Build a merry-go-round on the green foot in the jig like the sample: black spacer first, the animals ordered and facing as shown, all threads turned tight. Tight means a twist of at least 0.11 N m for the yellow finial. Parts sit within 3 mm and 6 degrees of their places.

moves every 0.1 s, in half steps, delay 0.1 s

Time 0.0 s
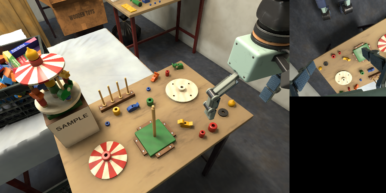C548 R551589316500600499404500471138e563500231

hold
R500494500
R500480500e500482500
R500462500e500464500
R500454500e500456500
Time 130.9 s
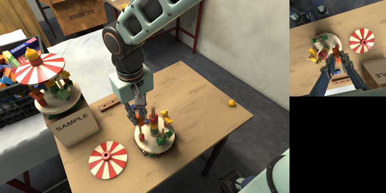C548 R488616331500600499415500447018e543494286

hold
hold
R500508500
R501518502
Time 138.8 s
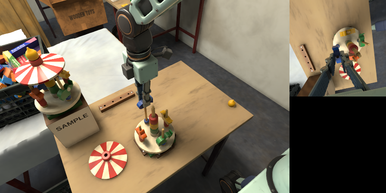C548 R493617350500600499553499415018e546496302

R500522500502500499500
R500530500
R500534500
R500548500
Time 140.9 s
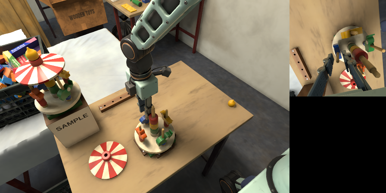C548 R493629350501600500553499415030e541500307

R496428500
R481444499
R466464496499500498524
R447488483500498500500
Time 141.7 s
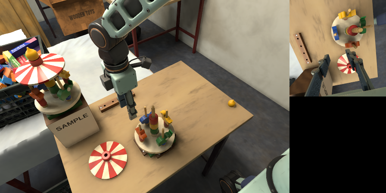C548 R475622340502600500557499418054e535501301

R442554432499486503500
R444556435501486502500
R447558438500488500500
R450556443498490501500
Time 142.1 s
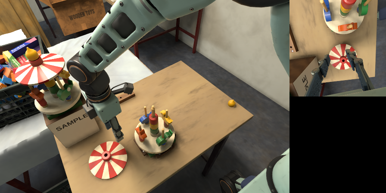C548 R463634326502600499565499424054e525508299

R455554452
R467540466501496502500
R479530475
R490514490
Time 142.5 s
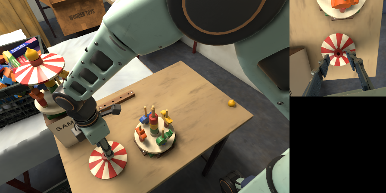C548 R456643318501600500567499426054e517514297

hold
hold
hold
R502514499
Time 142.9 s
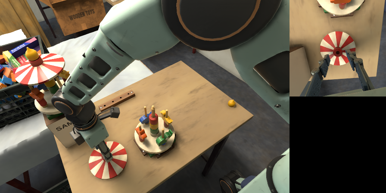C548 R455644317501600500567499426054e517515297

R502528499
R501534502
R499528503
R500520500
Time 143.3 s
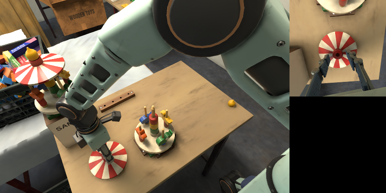C548 R456650318501600499567499426054e515518298

R500512500498502501470
R500506500
R500504500500500500500
hold
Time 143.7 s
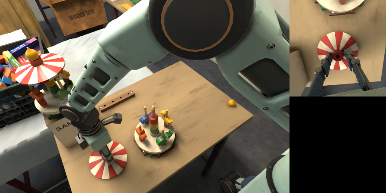C548 R455652317501600499567499426034e514519299

hold
hold
hold
hold
R500486500
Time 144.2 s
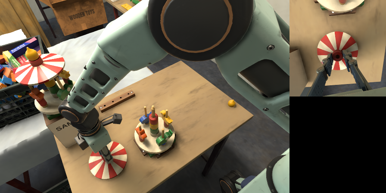C548 R455652317501600499567499426033e514519299

R500468500
R500442500501500502500
R501424502
R505410502
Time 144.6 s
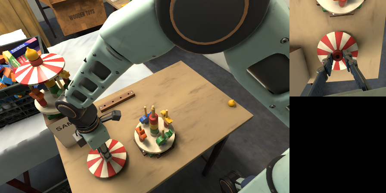C548 R455643317500600499567500426033e519513297

R510404501499498498500e542456481
R521402505499496498500
R529404507500492500500
R543408513500492500500
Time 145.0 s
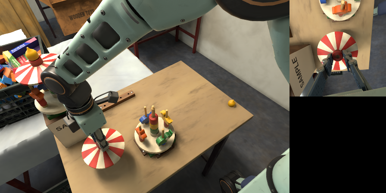C548 R458622318500600499569499427033e530503294

R551418518499490498500
R559422524499490498500
R567430529500490500500
R574440535500490500500
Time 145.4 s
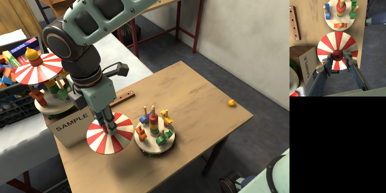C548 R470604323500600499574499433033e545494293

R578450537501490497500
R582460541501492497500
R582472541499494498500
R578488542
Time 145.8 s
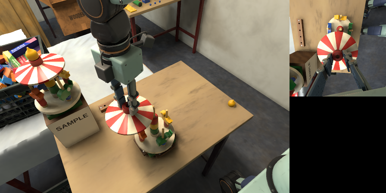C548 R487595331500600499578500438033e558489291

R569502537
R546516525502500499500
R526522513
R507514505
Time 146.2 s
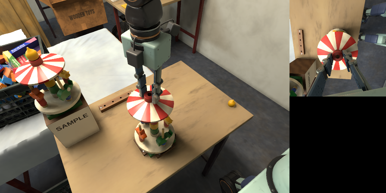C548 R499596338500600499579499438033e563488290

hold
hold
hold
R500512500
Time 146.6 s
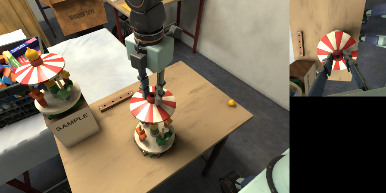C548 R500597338500600499579499438033e563488290

R500526500
R500534500
R500536500
R502542499
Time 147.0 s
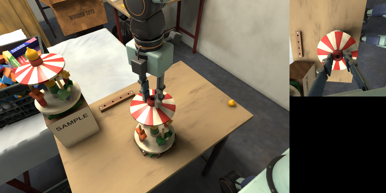C548 R500603338500600499579499438033e560489292

R500544500
R500536500
R500524500
R502514499
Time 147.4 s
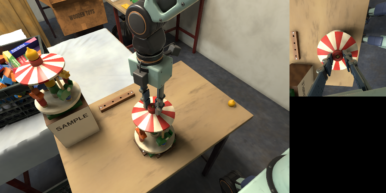C548 R500611338500600499579499438033e556490295

R500508500500500500513
hold
hold
hold
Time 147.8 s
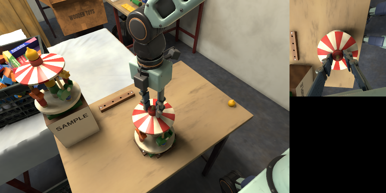C548 R500613338500600499579499438046e556490295

hold
hold
R500484500
R500466500499500498500
R503458501
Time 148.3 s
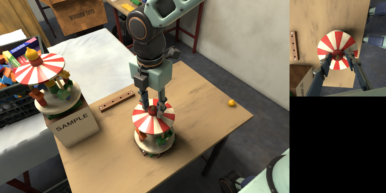C548 R500610338500600499579499438046e557490294

R506464503
R524480510
R542500518500500500504
R566516528
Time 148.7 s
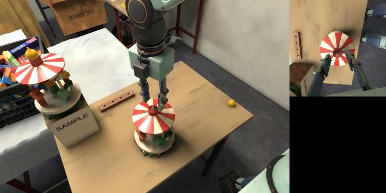C548 R503605339501600499579499438046e562488292

R581526535
R590534539
R593538540
R593540540
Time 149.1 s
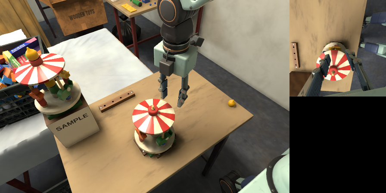C548 R524612348500600498579499438050e566488294

R593542540
R593542540
R596544541e496508530
R593544540
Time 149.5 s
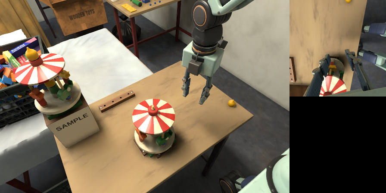C548 R541620356500600498579499438050e567489300

R592546538
R593546540
R593546540
R591546541
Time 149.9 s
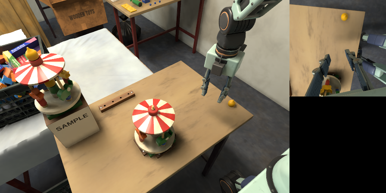C548 R564631366500600498579499438050e567493311

R591546541
R584544536502498499500
R577542533
R559534524
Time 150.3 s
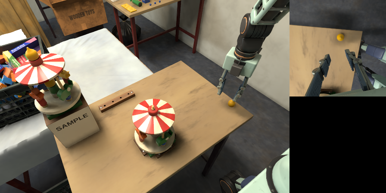C548 R580640373500600498579499439050e573499324

R539524517
R517512506
hold
hold
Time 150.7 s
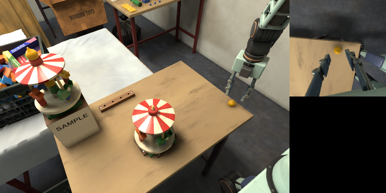C548 R587644376500600499579499439050e576501328

hold
hold
R500512500e507506508
R498526501499502498500e513512520
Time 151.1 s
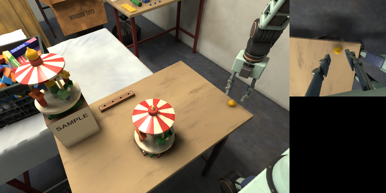C548 R587644376500600499579499439050e576501329

R500542500
R500548500
R500542500
R500530500e515516519
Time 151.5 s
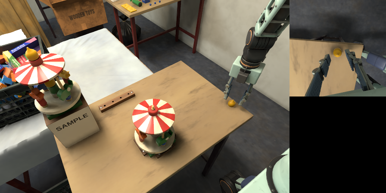C548 R587653376501600498579498438050e578506336

R500518500
R502512499503500501470
hold
R500504500500500500500
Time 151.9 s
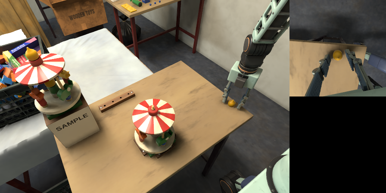C548 R587657376500600499579499438046e580508338

hold
hold
hold
hold
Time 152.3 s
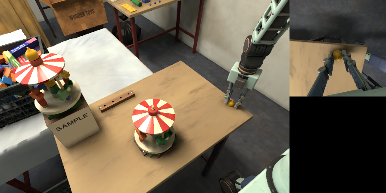C548 R587657376500600499579499438028e580508338

R500500500500500500490
hold
hold
R497484499
R491464496
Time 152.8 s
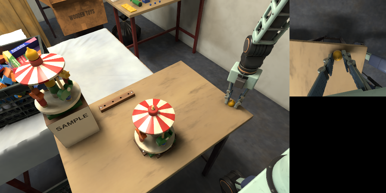C548 R587657376500600499579499438028e580507337

R473446488500496500500
R452436479500492500500
R433434471500486500500
R420432467498480501500
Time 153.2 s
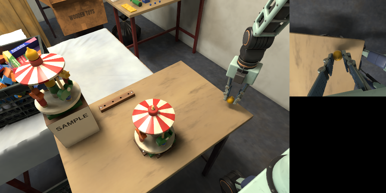C548 R579645373501600500581499442028e575498324

R416438464498476501500
R413442463498472501500
R410442461498468501500
R410444461498466501500
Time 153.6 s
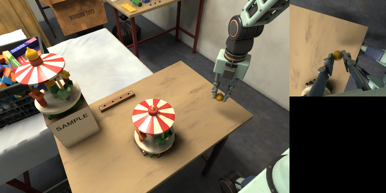C548 R561631365501600500591499459028e571491309

R410448461500464500500
R411450462498464501500
R411450462498464501500
R408452462498464501500
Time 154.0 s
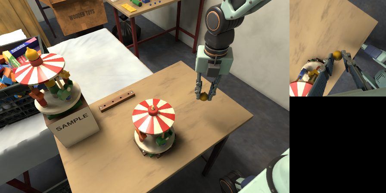C548 R542620356501600500599499484028e570488299

R407452460498466501500
R405454461498468501500
R407458460498472501500
R407460460499478503500
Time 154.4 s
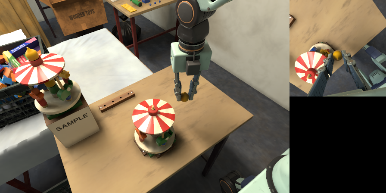C548 R522609347502600500600498509028e568488294

R411466462501484502500
R420474467500490500500
R438488475498494501500
R462500485
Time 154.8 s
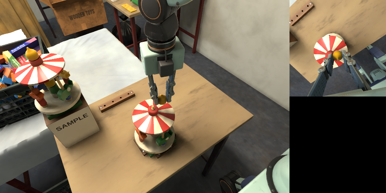C548 R504603339502600500598498520028e564489295

R482504492
hold
hold
hold
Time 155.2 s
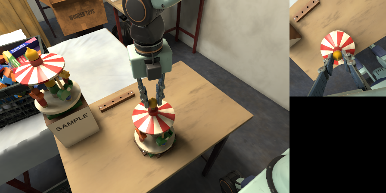C548 R500603338501600500598499521028e563489296

hold
R501506502
R501512502
R500516500
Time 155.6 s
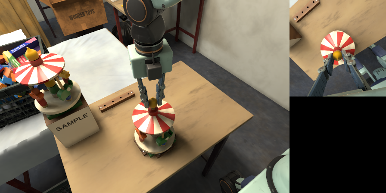C548 R500604338501600500598499521028e563489296

R502514499
R502508499
R500504500
hold
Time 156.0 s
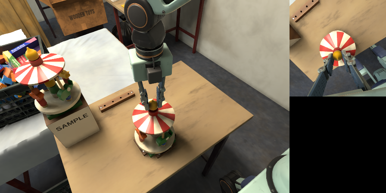C548 R500606338501600500598499521028e562489297

hold
R500502500500516500500
R500502500500536500500
R500502500500560500500
R500502500500580500500
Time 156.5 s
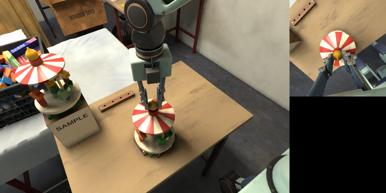C548 R500606338501600500600499503028e562489297

R500502500501594502500
R500502500501604502500
R500502500500606500500e490500490
R500502500500608500500
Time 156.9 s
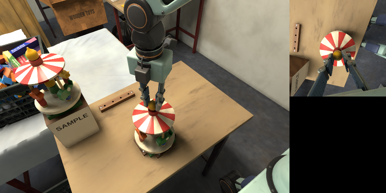C548 R500606338501600500578499438028e560489295

R500502500501608502500
R501502502501604502500
R501502502501604502500
R500502500501606502500
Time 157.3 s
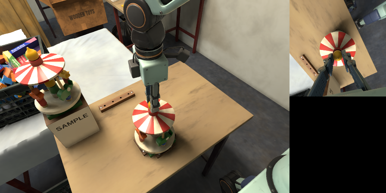C548 R500606338501600499510499401028e559489294

R500502500501608502500
R500500500500606500500
R500500500500606500500
R500500500500606500500
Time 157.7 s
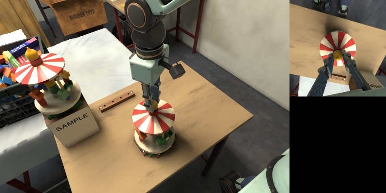C548 R500606338501600499429500429028e559489293

R500500500500608500500
R500500500500604500500
R500500500500604500500
R500500500500606500500
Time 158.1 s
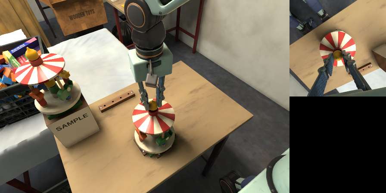C548 R500606338501600500400501491028e558489292

R500500500500608500500
R500500500501608502500
R500500500501604502500
R500500500500606500500
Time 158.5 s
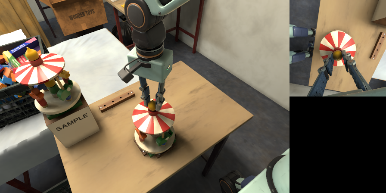C548 R500606338501600500424501565028e557489290

R500500500501604502500
R500500500501602502500
R500500500501600502500e491502487
R500500500500590500500
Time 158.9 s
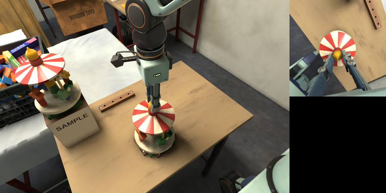C548 R500607338501600500490500600028e556489288

R500500500500570500500
R500500500500546500500
R500500500500524500500
hold
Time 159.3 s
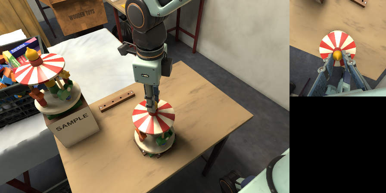C548 R500607338501600500536500593028e555490287

hold
R500500500500500500512
hold
hold
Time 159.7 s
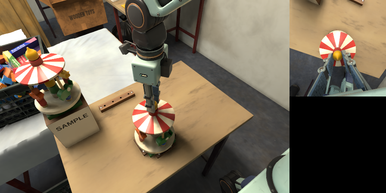C548 R500607338501600500537500593032e555490287

hold
R500500500500498500500
R500500500500486500500
R500500500500468500500
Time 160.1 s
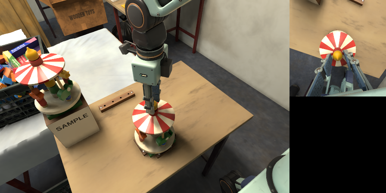C548 R500607338501600500536500593040e555490287

R500500500500444500500
R500502500500426500500
R501502502500412500500
R501500502500402500500
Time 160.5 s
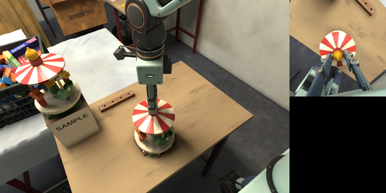C548 R500607338501600500491500600040e556490289

R500498500500398500500
R500500500500398500500
R500500500500398500500
R500500500500398500500
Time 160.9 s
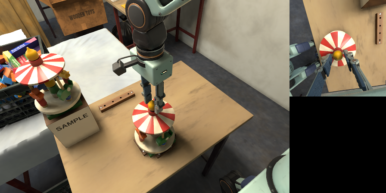C548 R500607338500600500426501567040e557489290

R498500501502398499500
R498500501502398499500
R498500501500398500500
R500500500499400498500
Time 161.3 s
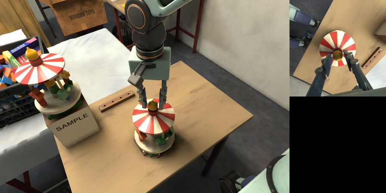C548 R500607339500600500401500488040e558489292

R500500500499400498500
R500500500500400500500
R500500500500400500500
R499500498500398500500
